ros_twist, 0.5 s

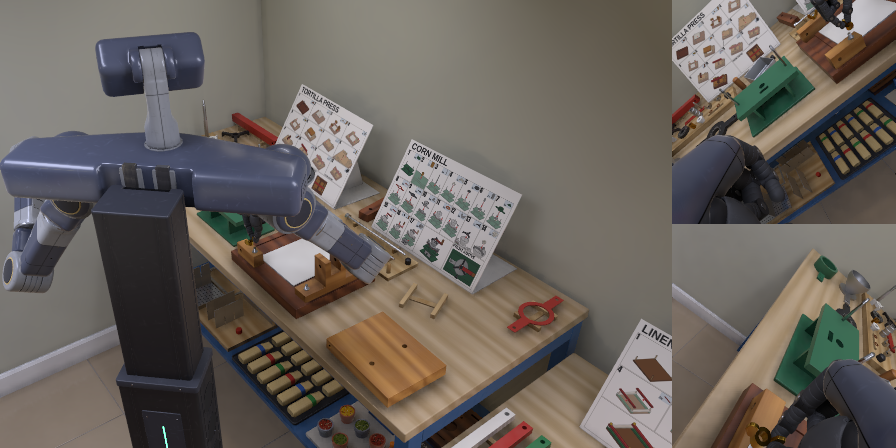R 464 -47 116, 0 1 -100, 71 70 0, 0, tips 15 39 124, 17 52 125, 7 45 62, -10 43 56, -22 42 51. L 389 367 207, 0 0 -100, -70 71 0, 9, tips 18 -30 107, 18 -64 108, 7 -44 74, -10 -40 66, -21 -39 60. Base. Camera -1055 -440 1172, 83 9 -54, 12 -99 1

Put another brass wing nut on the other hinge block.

right_twist: {linear: {x: 0.019, y: -0.015, z: -0.002}, angular: {x: 0.14, y: -0.01, z: 0.00}}
right_gripper: {position: 0.000}
right_thumb: {thumb_x: 0.000, thumb_y: 0.000, thumb_z: 0.000}
right_index: {index_x: 0.000, index_y: 0.000, index_z: 0.000}
right_middle: {middle_x: 0.000, middle_y: 0.000, middle_z: 0.000}
right_ring: {ring_x: 0.000, ring_y: 0.000, ring_z: 0.000}
right_little: {little_x: 0.000, little_y: 0.000, little_z: 0.000}
left_twist: {linear: {x: 0.000, y: 0.000, z: 0.000}, angular: {x: 0.00, y: 0.00, z: 0.00}}
left_gripper: {position: 0.009}
left_thumb: {thumb_x: 0.000, thumb_y: 0.000, thumb_z: 0.000}
left_index: {index_x: 0.000, index_y: 0.000, index_z: 0.000}
left_middle: {middle_x: 0.000, middle_y: 0.000, middle_z: 0.000}
left_ring: {ring_x: 0.000, ring_y: 0.000, ring_z: 0.000}
left_little: {little_x: 0.000, little_y: 0.000, little_z: 0.000}
cmd_vel: {linear: {x: 0.000, y: 0.000}, angular: {z: 0.000}}
